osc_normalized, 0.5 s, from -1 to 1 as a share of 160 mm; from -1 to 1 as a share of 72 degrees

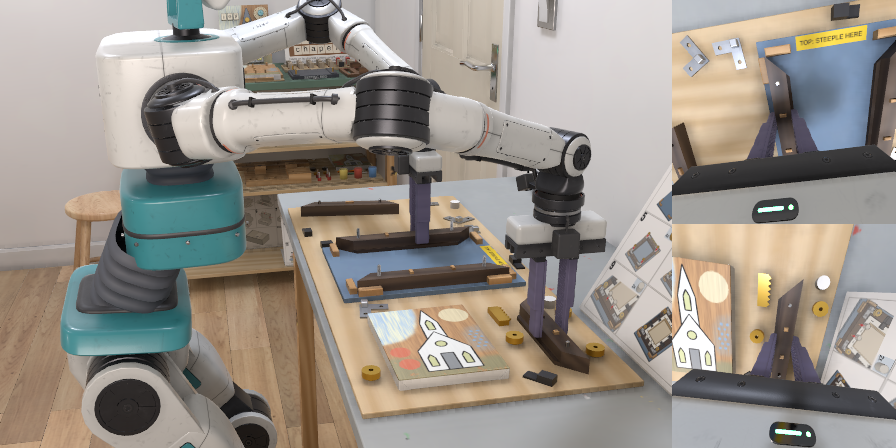R 538 -350 812, -1 0 -100, 100 -7 -1, 27. L 473 50 820, 0 0 -100, -5 -100 0, 27. Base. Camera 18 -1316 1350, 20 92 -33, 98 -22 -3

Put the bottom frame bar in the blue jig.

[0.000, 0.000, 0.000, 0.000, 0.000, 0.000, 0.73, 0.000, 0.000, 0.000, 0.000, 0.000, 0.000, 0.37, 0.000, 0.000, 0.000]
